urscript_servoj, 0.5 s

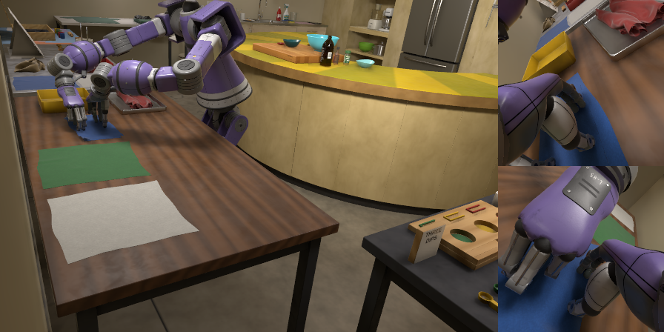R joints 92 -9 -74 25 101 -66 -72, 567 122 896, 0 0 -100, -9 100 0, 50, tips 15 15 124, 24 79 125, 6 79 125, -10 40 66. L joints 78 45 -69 92 95 -61 -50, 482 115 897, 0 0 -100, -10 100 0, 50, tips 15 -14 125, 24 -79 125, 6 -79 125, -10 -40 66. Torso joints 470. Base. Camera 818 1606 1409, -52 -75 -41, -84 54 8
servoj([1.6136, -0.1627, -1.2941, 0.4321, 1.7603, -1.1504, -1.2637]) # right
rq_move(123) # right
set_thumb([0.015, 0.015, 0.124]) # right
set_index([0.024, 0.079, 0.125]) # right
set_middle([0.006, 0.079, 0.125]) # right
set_ring([-0.010, 0.040, 0.066]) # right
servoj([1.3699, 0.7898, -1.2103, 1.5998, 1.6518, -1.0588, -0.8642]) # left
rq_move(122) # left
set_thumb([0.015, -0.014, 0.125]) # left
set_index([0.024, -0.079, 0.125]) # left
set_middle([0.006, -0.079, 0.125]) # left
set_ring([-0.010, -0.040, 0.066]) # left
set_torso([0.470])
set_base([0.000, 0.000, 0.0000])

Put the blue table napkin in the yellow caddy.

servoj([1.6162, -0.2135, -1.2796, 0.3213, 1.7699, -1.1570, -1.3293]) # right
set_thumb([0.015, 0.014, 0.124]) # right
servoj([1.3583, 0.7800, -1.2121, 1.5801, 1.6490, -1.0507, -0.8806]) # left
rq_move(121) # left
set_thumb([0.015, -0.015, 0.125]) # left
set_base([0.000, 0.000, 0.0001])
